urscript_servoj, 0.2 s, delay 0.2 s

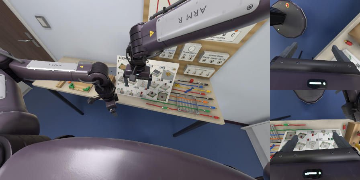R joints 143 -8 -134 98 -31 46 -160, 440 51 244, 0 0 -100, 0 100 0, 110. L joints 98 53 -111 128 -76 -5 103, 354 193 99, 0 0 -100, 87 50 0, 110. Torso joints 784. Base. Camera 128 14 635, 58 9 -81, 16 -99 0
servoj([2.5023, -0.1353, -2.3321, 1.7168, -0.5386, 0.7963, -2.7961]) # right
rq_move(0) # right
servoj([1.7185, 0.9251, -1.9378, 2.2337, -1.3207, -0.0827, 1.8002]) # left
rq_move(0) # left
set_torso([0.784])
set_base([0.000, 0.000, 0.0000])

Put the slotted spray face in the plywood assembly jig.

servoj([2.5029, -0.1310, -2.3340, 1.7201, -0.5375, 0.7947, -2.7981]) # right
servoj([1.7181, 0.9194, -1.9363, 2.2322, -1.3218, -0.0818, 1.8048]) # left
set_base([0.000, -0.002, -0.1039])
